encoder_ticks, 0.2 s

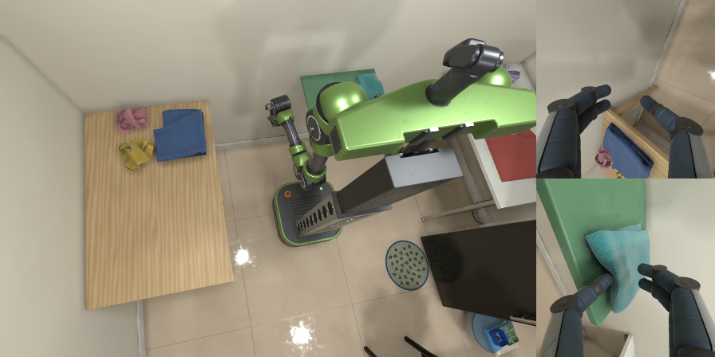R joints 30 -21 106 11 -66 -31, 454 -344 163, 88 -2 -47, 47 -1 88, 34, tips 0 -26 145, 12 25 147, -12 25 147. L joints 12 -16 119 0 -105 -5, 434 290 212, 61 8 -79, -78 -11 -62, 40, tips 0 29 146, 12 -28 147, -12 -28 147. Torso joints 818. Base. Camera -278 555 1524, 27 -14 -95, -19 -98 9
2386,1812,3256,2177,1295,1693,34,0,-26,145,12,25,147,-12,25,147,2187,1871,3402,2048,851,1995,40,0,29,146,12,-28,147,-12,-28,147,818,0,0,2048

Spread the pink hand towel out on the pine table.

2385,1803,3312,2132,1185,1715,34,0,-26,145,12,25,147,-12,25,147,2187,1871,3402,2048,851,1995,40,0,30,146,12,-28,147,-12,-28,146,818,0,0,2048
